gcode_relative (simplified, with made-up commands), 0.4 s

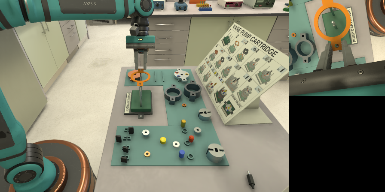R 587 216 149, -1 -39 -92, -100 1 0, 22. Camera 609 -406 496, -1 78 -63, 100 0 -1

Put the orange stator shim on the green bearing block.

G91 G1 X-0.1 Y1.2 Z-19.5 A-0.5 B0.0 C0.0 S12.1
